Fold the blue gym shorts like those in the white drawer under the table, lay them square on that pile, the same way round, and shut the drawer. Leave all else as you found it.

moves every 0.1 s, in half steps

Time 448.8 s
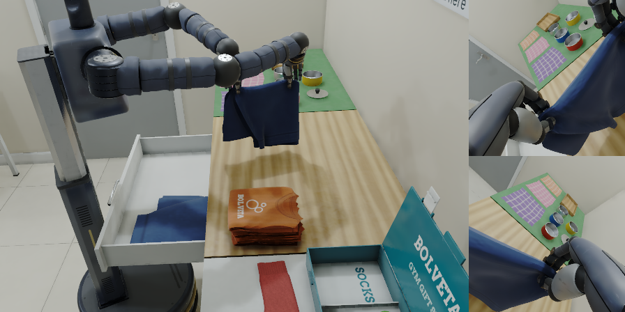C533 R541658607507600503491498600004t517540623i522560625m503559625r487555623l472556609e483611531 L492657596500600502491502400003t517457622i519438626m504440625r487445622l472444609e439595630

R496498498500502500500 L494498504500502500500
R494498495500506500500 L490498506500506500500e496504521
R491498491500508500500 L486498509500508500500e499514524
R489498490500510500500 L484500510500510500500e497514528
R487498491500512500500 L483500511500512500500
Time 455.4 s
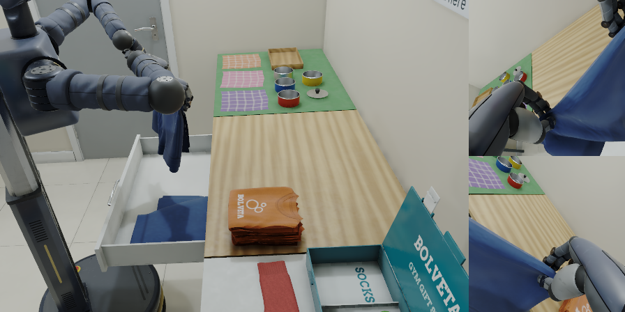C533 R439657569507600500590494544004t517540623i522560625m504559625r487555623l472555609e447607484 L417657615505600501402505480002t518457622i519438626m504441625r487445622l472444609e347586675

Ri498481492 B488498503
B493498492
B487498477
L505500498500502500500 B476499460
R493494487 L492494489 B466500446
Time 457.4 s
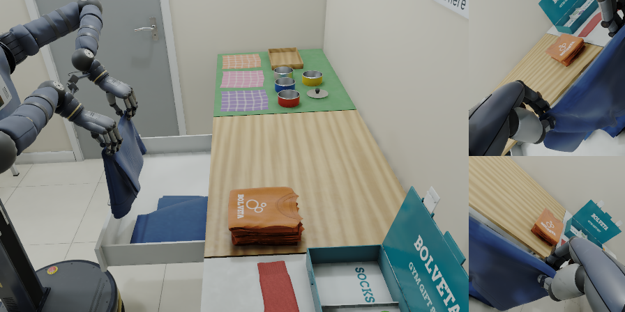C533 R394658506506600497600494501004t517541623i521560625m504559625r487555623l472555609e364608425 L394657556505600498403505525002t519456622i519438626m504441625r487446622l472444609e357587641

hold
R504500500
hold
R498498499
R496498500
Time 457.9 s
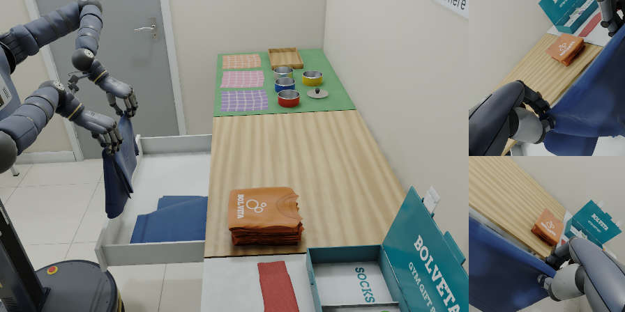C533 R395658506506600497600494501004t517541623i521560625m504559625r487555623l472555609e364608425 L394658557505600498403505525002t519456622i519438626m504441625r487446622l472444609e357587641

hold
R500500500
hold
hold
hold
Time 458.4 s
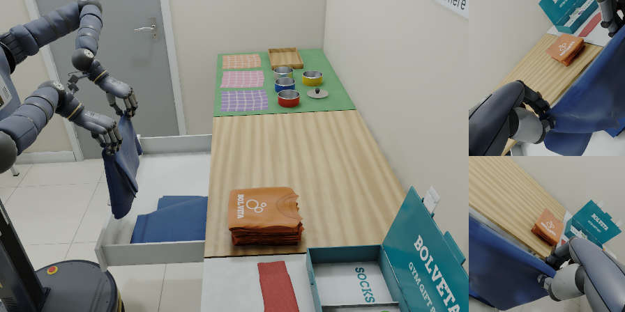C533 R395658506506600497600494501004t517541623i521560625m504559625r487555623l472555609e364608425 L395658557505600498403505525002t519456622i519438626m504441625r487446622l472444609e357587641

hold
hold
hold
hold
hold
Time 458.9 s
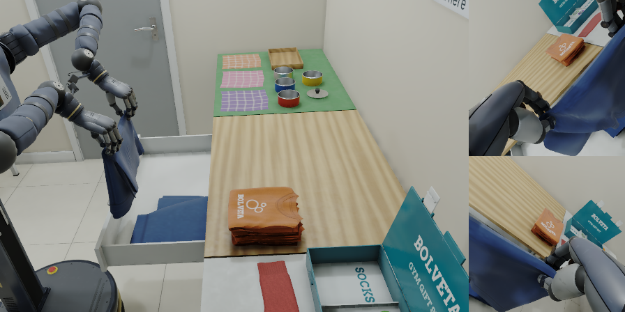C533 R395658506506600497600494501004t517541623i521560625m504559625r487555623l472555609e364608425 L394657556505600498403505525002t519456622i519438626m504441625r487446622l472444609e357587641

hold
hold
hold
hold
hold
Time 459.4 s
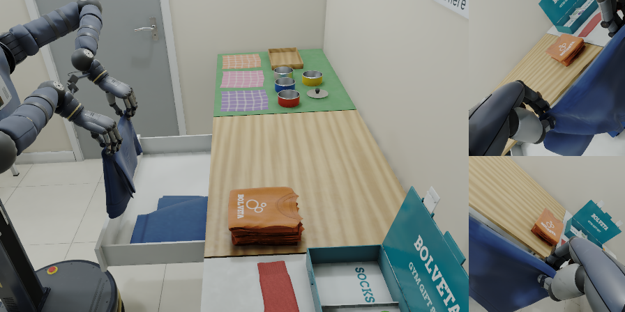C533 R395658506506600497600494501004t517541623i521560625m504559625r487555623l472555609e364608425 L394657556505600498403505525002t519456622i519438626m504441625r487446622l472444609e357587641

hold
hold
hold
hold
hold
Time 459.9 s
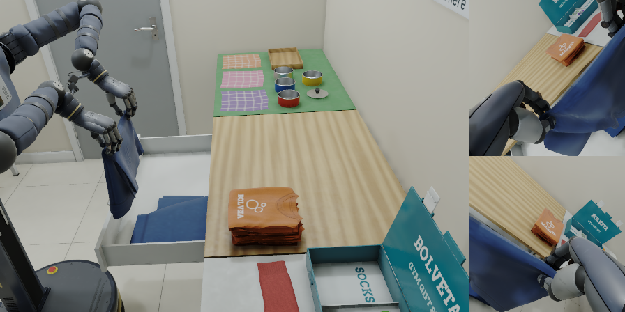C533 R395658506506600497600494501004t517541623i521560625m504559625r487555623l472555609e364608425 L394657556505600498403505525002t519456622i519438626m504441625r487446622l472444609e357587641

hold
hold
hold
hold
hold
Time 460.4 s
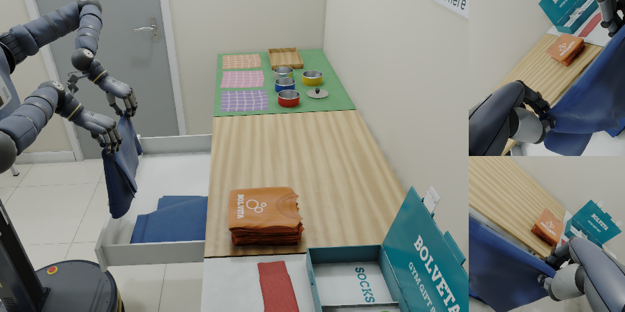C533 R395658506506600497600494501004t517541623i521560625m504559625r487555623l472555609e364608425 L394657556505600498403505525002t519456622i519438626m504441625r487446622l472444609e357587641

hold
hold
hold
hold
hold
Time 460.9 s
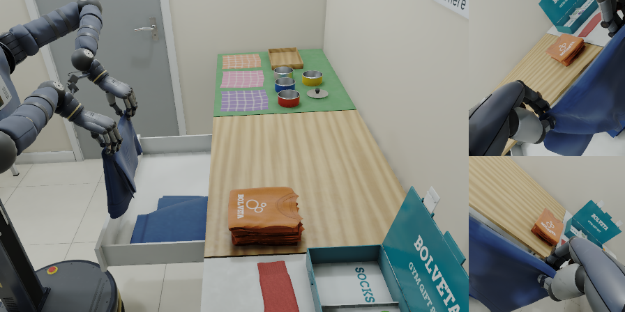C533 R395658506506600497600494501004t517541623i521560625m504559625r487555623l472555609e364608425 L394657556505600498403505525002t519456622i519438626m504441625r487446622l472444609e357587641

hold
hold
hold
hold
hold
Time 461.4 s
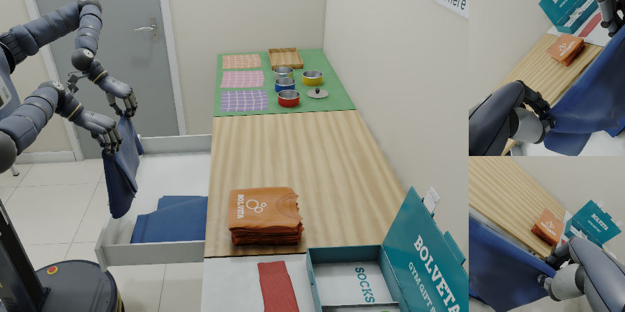C533 R395658506506600497600494501004t517541623i521560625m504559625r487555623l472555609e364608425 L394657556505600498403505525002t519456622i519438626m504441625r487446622l472444609e357587641

hold
hold
hold
L500500500
R500508500e500508500 L500508500e500508500
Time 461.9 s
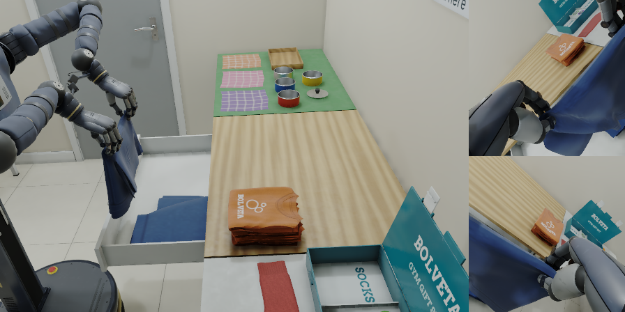C533 R395658506506600497600494501004t517541623i521560625m504559625r487555623l472555609e364608425 L394657556505600498403505525002t519456622i519438626m504441625r487446622l472444609e357587641

R500522500e500522500 L498522499e500522500
R498536499e500536500 L498536499e500536500
R500544500e500544500 L500546500e500546500
R500554500e500552500 L499554502e502552501
R500548500e500548500 L499548502e502546501
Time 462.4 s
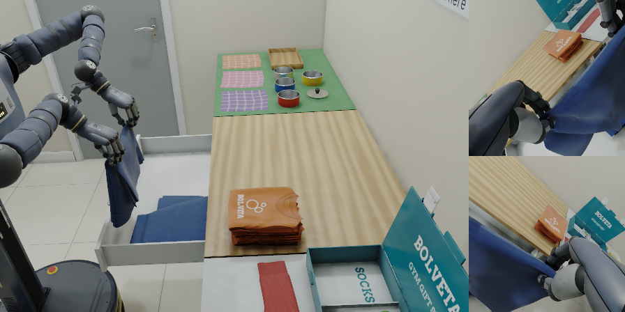C533 R395669506506600497600494501004t517541623i521560625m504559625r487555623l472555609e364618426 L394668556505600498403505525002t519456622i519438626m504441625r487446622l472444609e357597641

R498536499e500536500 L499538502e500536500
R498532499e500534500 L500534500e500534500
R498532499e500534500 L498532499e500536500
R500534500e500534500 L500532500e499534502
R500534500e500534500 L500532500e497534501
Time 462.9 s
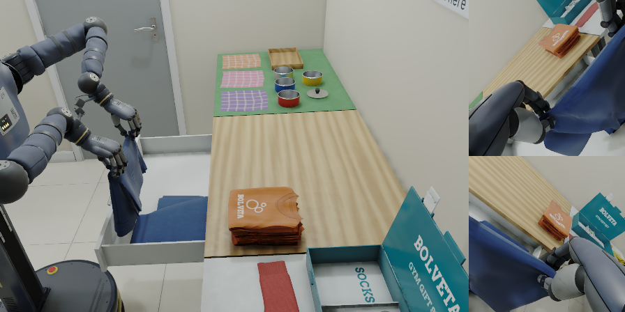C533 R395679506506600497600494501004t517541623i521560625m504559625r487555623l472555609e364628426 L394679556505600498403505525002t519456622i519438626m504441625r487446622l472444609e357607641

R500538500e500538500 L500538500e497538501
R498538499e500540500 L499538502e497540501
R498530499e500536500 L499530502e496536503
R500516500e500524500 L498518499e497522501
L498506499
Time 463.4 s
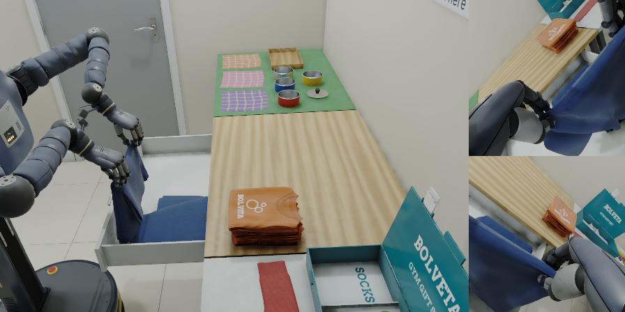C533 R395688506506600497600494501004t517541623i521560625m504559625r487555623l472555609e364638425 L394687556505600498403505525002t519456622i519438626m504441625r487446622l472444609e357617641

hold
hold
hold
hold
hold
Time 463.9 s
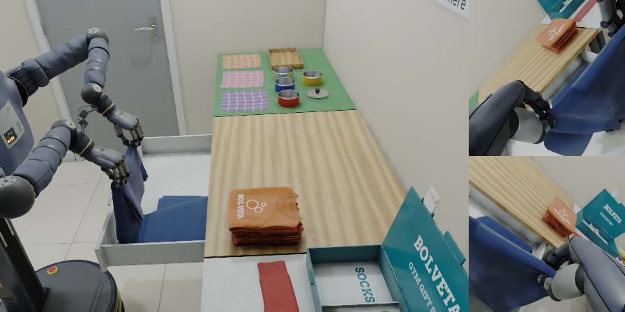C533 R395688506506600497600494501004t517541623i521560625m504559625r487555623l472555609e364638425 L394687556505600498403505525002t519456622i519438626m504441625r487446622l472444609e357617641

hold
hold
hold
hold
hold
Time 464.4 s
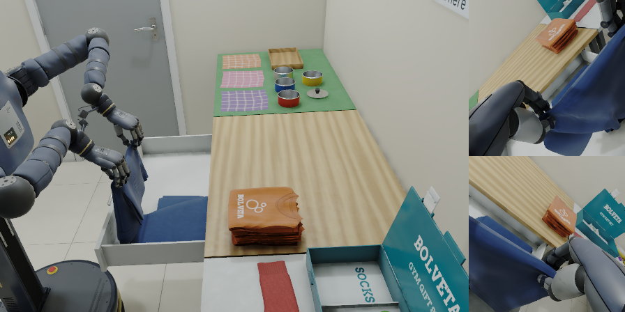C533 R395688506506600497600494501004t517541623i521560625m504559625r487555623l472555609e364638426 L394687556505600498403505525002t519456622i519438626m504441625r487446622l472444609e357617641

hold
hold
hold
hold
R494500499502500505500 L496500500502500505500
R489502499502500510500 L489502499502498510500
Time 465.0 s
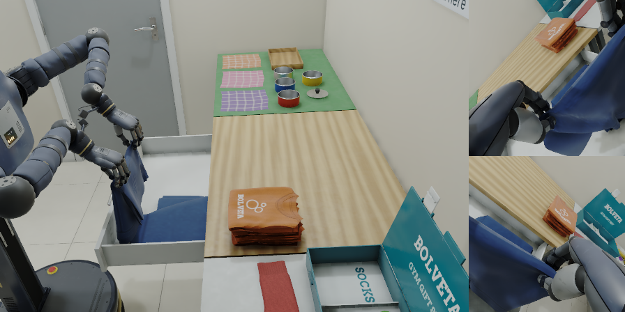C533 R394688506504600498600496501004t517540623i521560625m504559625r487555623l472555609e364638425 L394688556503600499403504525002t519456622i519438626m504441625r487446622l472444609e357616640

R487502498503500513500 L487502500503498511500
R487502498503500513500 L487502500503498511500
R487502500503500513500 L488504501503498513500
R488502501503500513500 L489504499503498513500
L494502499503500508500i501520492
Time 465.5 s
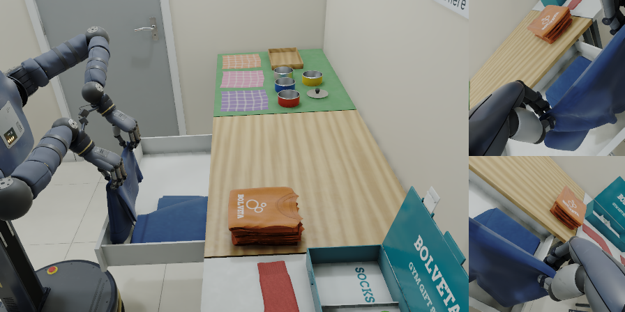C533 R391689506492600500600508501004t517540623i521560625m504559624r487555623l472555609e363638424 L390689556492600501403492523002t518457622i519438626m504441625r487446622l472444609e358615639

R498500499501500503500 Lt501475487
hold
R498498499 L497498501
Li499520492m500509496
Ll500501500
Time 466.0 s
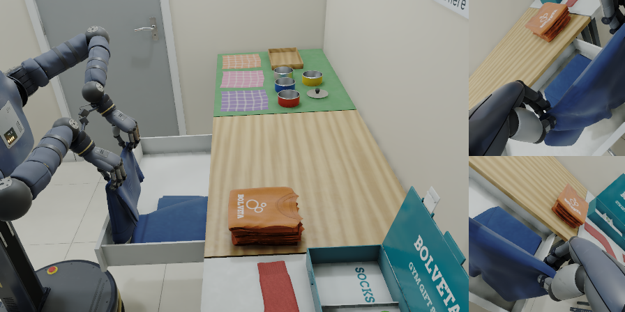C533 R390689506491600500600509501004t517540623i521560625m504559624r487555623l472555609e363638424 L390689556491600502403491523002t519457622i521438626m504441625r487446622l472444609e358615638

hold
hold
hold
Lm501509497
R500500500 L500502500
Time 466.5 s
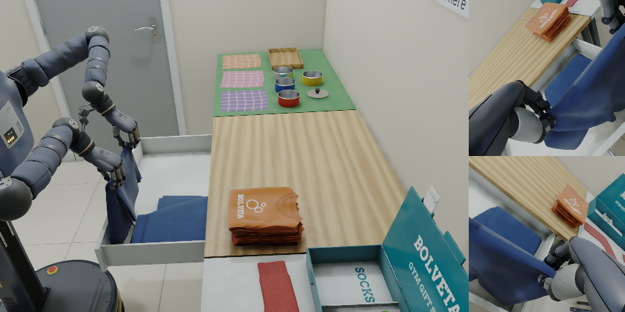C533 R390689506491600500600509501004t517540623i521560625m504559624r487555623l472555609e363638424 L390689556491600502403491523002t519457622i520438626m504441625r487446622l472445609e358615638

R500510500e502508501 L500510500e500510500
R500526500e502524501 L500526500i500521492m500509496r500501500e500526500
R500540500e500540500 L500540500e500540500
R500550500e500548500 L500550500e503546499
R498548499e500546500 L500548500t500474487e503544499
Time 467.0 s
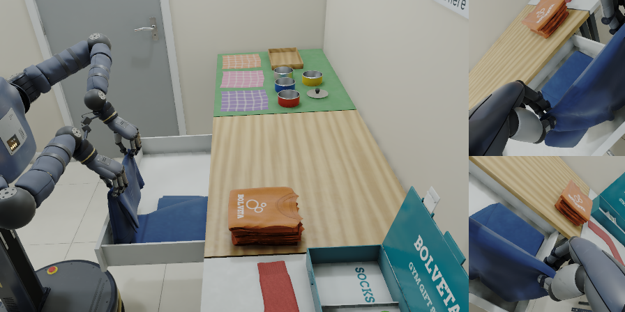C533 R390697506491600500600509501004t517540623i521560625m504559624r487555623l472555609e363646424 L390697556491600502403491523002t519457622i521439626m504442625r487446622l472445609e359623638

R498542499e500540500 L500542500e500540500
R500538500e500540500 L499538502e499540502
R500530500e500534500 L497530501t500474486l501501500e497534501
R500514500e500520500 L500514500m500510496r500501500e496520500
L500502500
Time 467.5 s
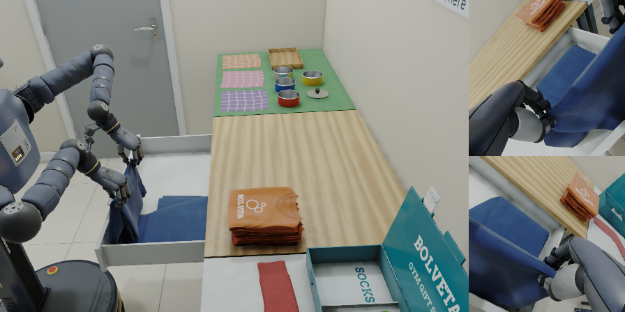C533 R390707506491600500600509501004t517540623i521560625m504559624r487555623l472555609e363655424 L390707556491600502403491523002t519457622i521438626m504442625r487447622l473445609e358632638

R498498499
hold
hold
Li499522492
hold
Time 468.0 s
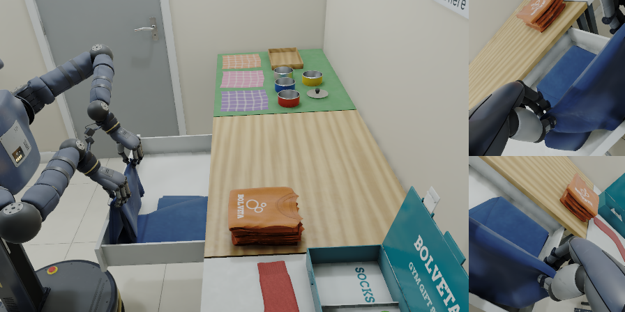C533 R390706506491600500600509501004t517540623i521560625m504559624r487555623l472555609e363655424 L390706556491600502403491523001t519457622i521439626m503442626r487447622l473446609e358632638

Lt500473486
Lr500501499l500501500
Li498522491m501510495
hold
Lr500501500
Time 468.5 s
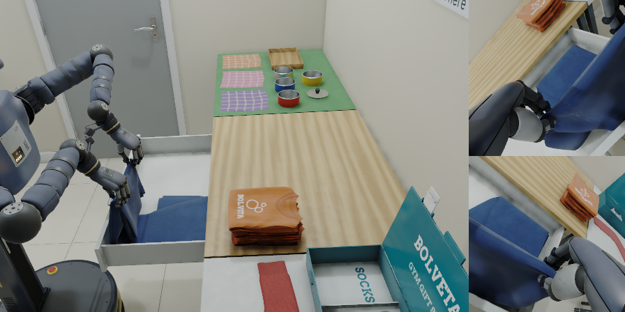C533 R390706506491600500600509501004t517540623i521560625m504559624r487555623l472555609e363655424 L390706556491600502403491523001t519457623i519438626m503442626r487448621l473446609e358632638

hold
Li501523491
hold
hold
hold
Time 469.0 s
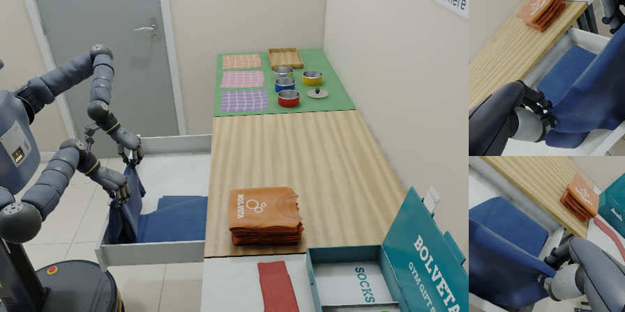C533 R390707506491600500600509501004t517540623i521560625m504559624r487555623l472555609e363655424 L390706556491600502403491523002t520457623i524439627m503442626r487448622l473447609e358632638

Lt499472485m502511495
hold
hold
hold
hold
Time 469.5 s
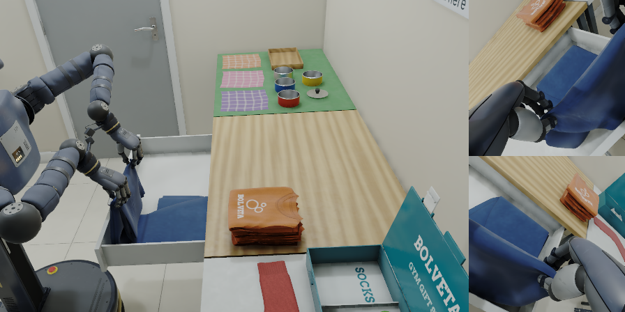C533 R390706506491600500600509501004t517540623i521560625m504559624r487555623l472555609e363655424 L390706556491600502403491523001t520457623i525440626m504442626r487448622l473447609e358632638

hold
hold
hold
hold
hold
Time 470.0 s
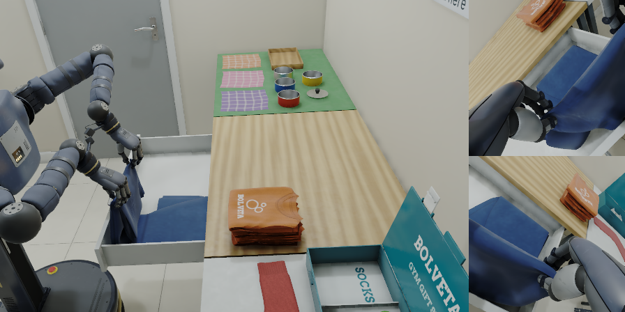C533 R390706506491600500600509501004t517540623i521560625m504559624r487555623l472555609e363655424 L390706556491600502403491523001t520457623i525440626m504442626r487448622l473447609e358632638

hold
hold
hold
hold
hold
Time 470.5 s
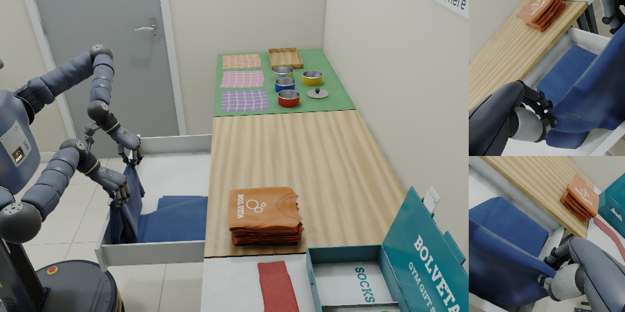C533 R390707506491600500600509501004t517540623i521560625m504559624r487555623l472555609e363655424 L390706556491600502403491523001t520457623i525440626m504442626r487448622l473447609e358632638

hold
hold
hold
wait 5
R502504501 L500506500
R504512500500502500500 L503512499
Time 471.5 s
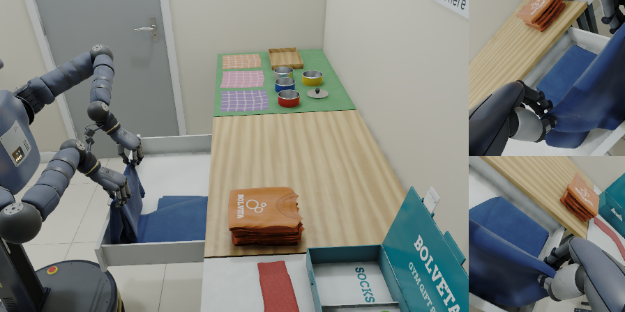C533 R390707506491600500600509501004t517540623i521560625m504559624r487555623l472555609e363656424 L390707556491600502403491523001t520457623i525440626m504442626r487448622l473447609e358632638

R507518499 L507518499
R512520499 L511520501
R515520501 L515520501501500498500
R520518501 L520518501
R527514500 L525514499500498500500
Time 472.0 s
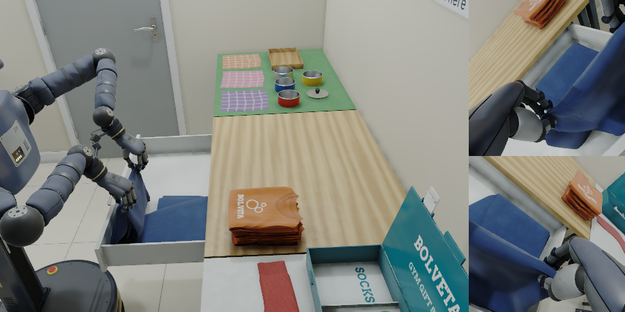C533 R395713506491600500600509500004t517540623i521560625m504559624r487555623l472555609e363659425 L394713556492600502403491523001t520457623i525440626m504442626r487449622l473447609e360636637

R529510501 L530510499
R531510500 L531510500
R531510500 L530508502498498499500
R530508499 L530508502499498497500
R530506499499500497500 L531506500
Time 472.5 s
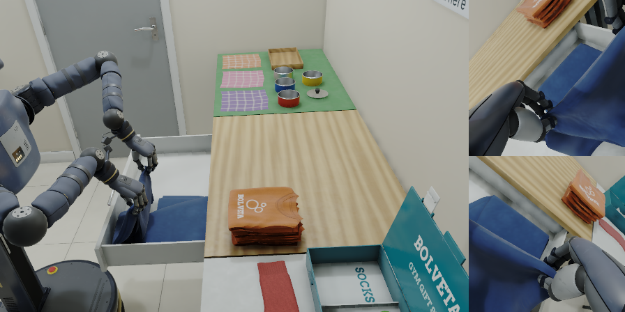C533 R403715506491600500600509501004t517540623i521560625m504559624r487555623l472555609e364660426 L403715557492600502403492521001t520457623i525440626m504442626r487449622l473447609e362638635

R531506500500498496500 L530506499499498497500
R531506500e503498504 L530506499499498497500
R529506501501500498500e505494507 L530506502500498496500
R529506501500500496500 L530506502
R530508499500498496500 L529508501499500497500
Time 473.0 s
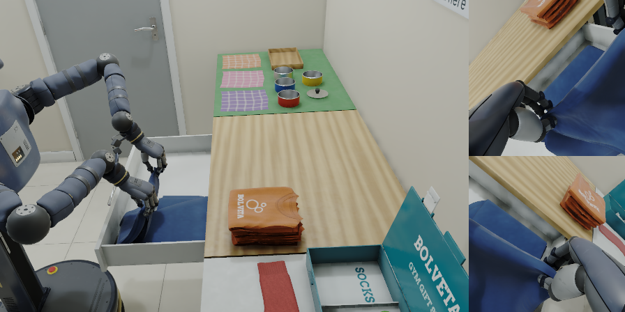C533 R412717506494600500600506502004t517540623i521560625m504559624r487555623l472555609e366660428 L412717557495600501402494520001t520457623i525440626m504442626r487449621l473447609e364640633

R530508499500498496500 L530508499498498495500
R530510499501500494500 L530510499499498493500
R528512499501500494500 L527510500499498493500
R527512500501498494500 L529512501498498495500
R526512502501498494500 L527514500498498495500
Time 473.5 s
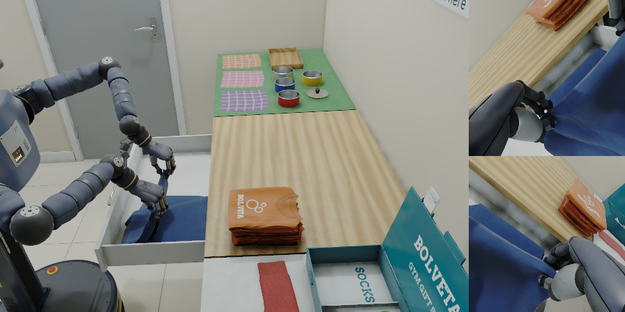C533 R420721506499600500600501503004t517541623i521560625m504559624r487555623l472555609e366662429 L420721557500600500402500518001t520457623i525440626m504442626r487449621l473447609e366643631

R524512501501500494500 L524512501499498493500
R521512499500500496500 L521510502498498495500
R518508500500500496500 L515508501499498497500e505500491
R512506499e503498504 L513506500500498496500
R505502498501500498500e500496500
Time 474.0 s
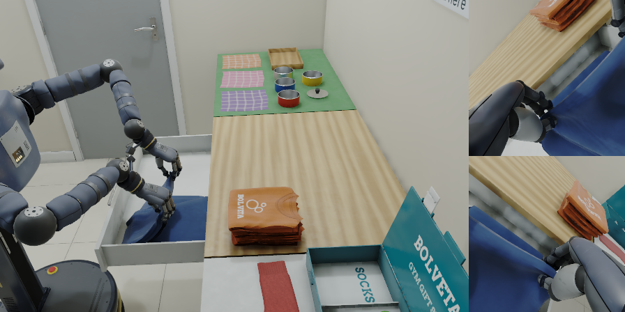C533 R425723506503600500600497504004t517541623i521560625m504559624r487555623l472555609e367664431 L425723557504600500401504517001t520457623i525440626m504442626r487449621l473447609e367644629

hold
hold
hold
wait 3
R504502500501500498500 L504502500
R511506501500500496500 L511506501499500497500
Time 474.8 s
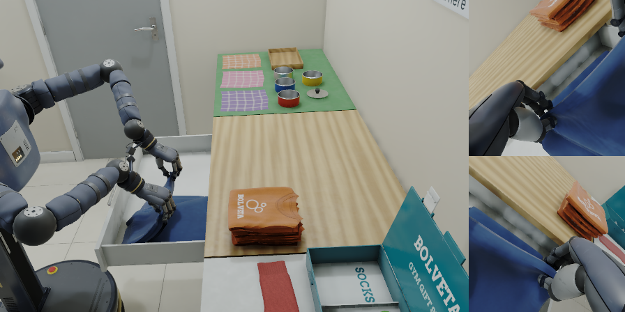C533 R426724506504600500600496504004t517541623i521560625m504559624r487555623l472555609e367664430 L425723557504600500401504516001t520457623i525440626m504442626r487449621l473447609e367645629

R517512502500498496500 L515512501499498497500
R520514501501498494500 L520514501498498495500
R522516500500498491500 L522518500499498493500
R524518501500498491500 L525520499499498493500
R526520502502498492500 L525520499499498493500
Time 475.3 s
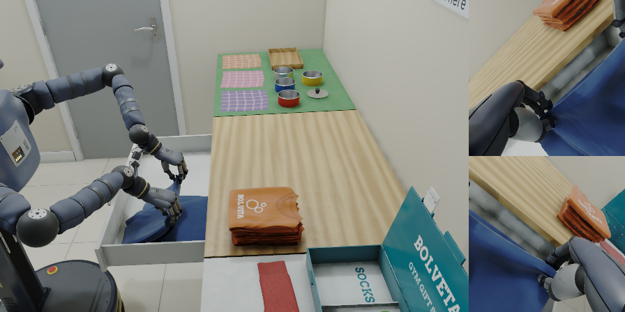C533 R431728506510600500599490506004t517541623i521560625m504559625r487555623l472555609e367667432 L431728557509600499401509515001t520457623i525440626m504442626r487449621l473447609e369649627

R525520499502498492500 L524520501499498493500
R523522498500498491500 L524522501499498493500
R522522500500498491500 L522522500497498492500
R521522502501498489500 L522522500497498492500
R522524500501498489500 L521524502499496493500
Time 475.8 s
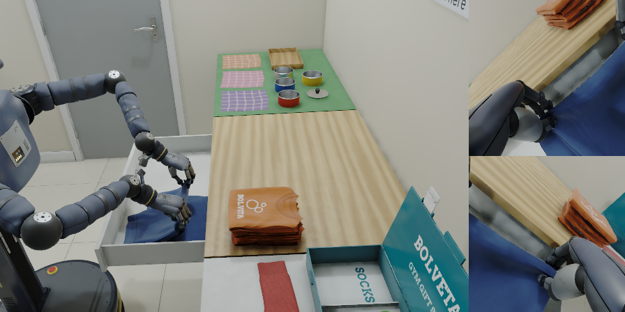C533 R438734506518598501598482508004t517541622i521560625m504559625r487555623l472555609e367672434 L438734557515599498402515513001t520457623i525440627m504442626r487449621l473447609e370655625

R521524499501498489500e502514510 L520526501500496491500
R521524499503500490500 L521524499500498491500
R518524500502500492500 L518524500499498493500
R515522501500500491500 L515520501499498493500
R511516501 L513516500499498493500
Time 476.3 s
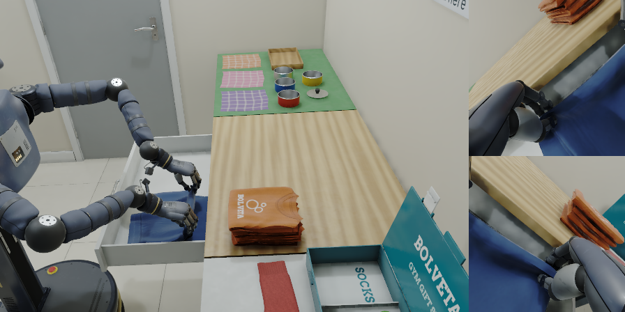C533 R444741506526597502596474509004t517541622i521560625m504559625r487555623l472555609e367677436 L443741557522598498403522510001t520457623i525439627m504442626r487449621l473447609e371662622

R507510499500500496500 L509512500
R504504500 L504506500499500497500
hold
R500500500
hold
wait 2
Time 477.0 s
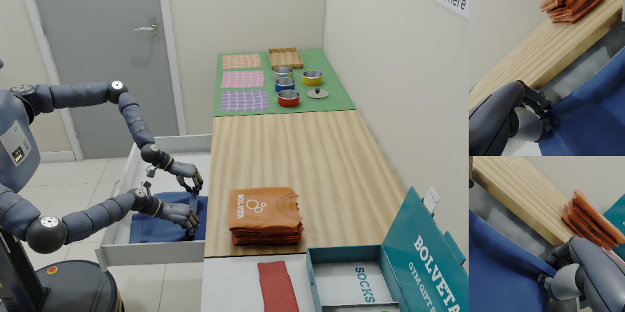C533 R445742506528596502596472509004t517541622i521560625m504559625r487555623l472555609e367678437 L445742557524597497403524509001t520457623i525439627m504442626r487449621l473447609e371664621

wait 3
R503502499501500498500 L502502501
R506506501502500496500 L506506501501500498500
R508508502500500496500 L508508502500500496500
R508506502500500496500 L508508502
R508506502 L508506502499500497500
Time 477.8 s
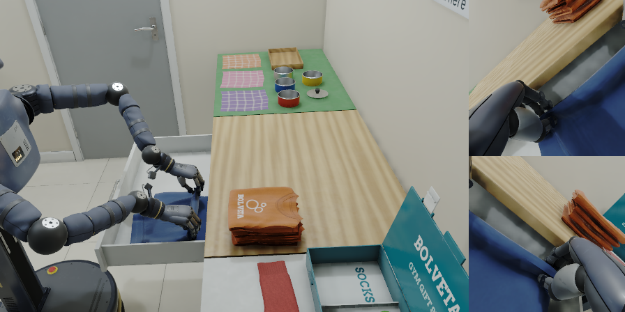C533 R447744506530595503595470509004t517541622i521560625m504559625r487555623l472555609e367680438 L446744557526597497404526509002t520457623i525439627m504442626r487449621l473447609e371665621

R508506502500500496500 L508506502500500496500
R508508502501500494500 L508506502
R508508502 L508508502500500496500
R508506502502500496500 L508508502
R508506502500500496500 L507510499499500497500e513484480
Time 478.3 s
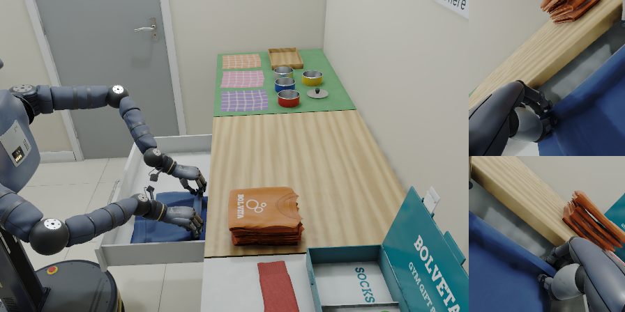C533 R449746507533594504594466509004t517541622i521560626m504559625r487555623l472555609e367682439 L448746558529596497405529509002t520457623i525439627m504441626r487449621l473447609e371668620

R508508502500500496500 L508508497499500497500e523460464
R509508500502500496500 L510502503500500496500e522454462
L506500505e512470477
Rm501490496 Le505492491
R499502502
